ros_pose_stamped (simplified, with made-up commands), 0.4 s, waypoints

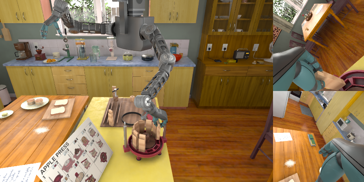R 602 -198 1525, 0 0 -100, 100 0 0, 96, tips 15 -12 123, 21 106 124, 4 106 125, -13 107 122. L 415 602 1062, -24 -22 -95, 67 -74 0, 13, tips 15 -32 124, 24 -60 126, 6 -60 126, -10 -42 56. Base. Camera 1124 1054 1692, -67 -60 -44, -67 74 0
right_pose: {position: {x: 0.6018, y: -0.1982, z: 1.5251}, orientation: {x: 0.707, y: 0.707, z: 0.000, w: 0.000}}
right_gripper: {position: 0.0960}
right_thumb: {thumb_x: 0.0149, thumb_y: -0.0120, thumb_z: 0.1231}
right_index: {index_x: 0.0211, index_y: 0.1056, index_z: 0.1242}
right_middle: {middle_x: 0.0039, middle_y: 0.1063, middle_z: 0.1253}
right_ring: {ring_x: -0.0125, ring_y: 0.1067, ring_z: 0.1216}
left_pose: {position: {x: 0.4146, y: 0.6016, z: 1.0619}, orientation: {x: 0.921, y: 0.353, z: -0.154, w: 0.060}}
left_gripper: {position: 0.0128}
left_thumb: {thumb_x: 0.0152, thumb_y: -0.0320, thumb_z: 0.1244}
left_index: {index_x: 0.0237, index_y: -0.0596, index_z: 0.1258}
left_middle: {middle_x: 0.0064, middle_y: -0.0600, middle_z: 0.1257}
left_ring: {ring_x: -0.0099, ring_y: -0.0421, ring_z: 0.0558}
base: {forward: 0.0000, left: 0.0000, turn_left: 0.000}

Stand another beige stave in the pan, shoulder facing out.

right_pose: {position: {x: 0.6018, y: -0.1982, z: 1.5250}, orientation: {x: 0.707, y: 0.707, z: 0.000, w: 0.000}}
left_pose: {position: {x: 0.4140, y: 0.6024, z: 1.0481}, orientation: {x: 0.919, y: 0.359, z: -0.151, w: 0.061}}
left_gripper: {position: 0.0000}
left_thumb: {thumb_x: 0.0161, thumb_y: -0.0475, thumb_z: 0.1197}
left_index: {index_x: 0.0228, index_y: -0.0509, index_z: 0.1228}
left_middle: {middle_x: 0.0055, middle_y: -0.0525, middle_z: 0.1226}
left_ring: {ring_x: -0.0099, ring_y: -0.0421, ring_z: 0.0557}
base: {forward: 0.0000, left: -0.0001, turn_left: 0.000}
